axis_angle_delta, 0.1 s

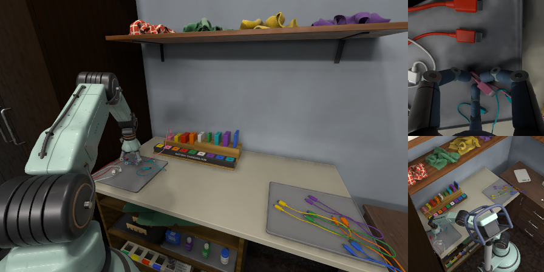R 519 328 8, -1 -1 -100, 70 -72 0, 19, tips 0 -18 132, 15 8 132, -15 8 133. Base. Camera -144 -360 551, 85 35 -40, 38 -93 0

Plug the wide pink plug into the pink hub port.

gripper: 2.8; thumb: 0.0 -0.4 0.0; index: 0.4 0.3 0.0; middle: -0.3 0.3 0.0
base: 0.0 0.0 0.0
